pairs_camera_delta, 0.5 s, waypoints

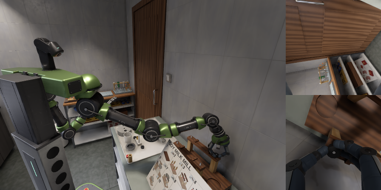R 447 364 810, 1 93 36, -86 -18 48, 14, tips 0 -18 143, 12 8 143, -12 19 145. L -298 126 1394, 67 6 74, -25 96 15, 126, tips 0 103 127, 12 -102 129, -12 -102 129. Base. Camera 805, -1 -93 -36

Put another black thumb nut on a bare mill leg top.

R: position x=+0 y=+0 z=+1 rotation rx=+0.3 ry=+33.8 rz=+12.7 grip=-14 thumb thumb_x=+0 thumb_y=+7 thumb_z=-2 index index_x=+0 index_y=-3 index_z=-1 middle middle_x=+0 middle_y=-8 middle_z=-2 | L: position x=+0 y=+0 z=+1 rotation rx=-0.1 ry=+0.0 rz=+0.0 thumb thumb_x=+0 thumb_y=+0 thumb_z=+0 index index_x=+0 index_y=+0 index_z=+0 middle middle_x=+0 middle_y=+0 middle_z=+0 | base forward=+0 left=+0 turn_left=+0.0
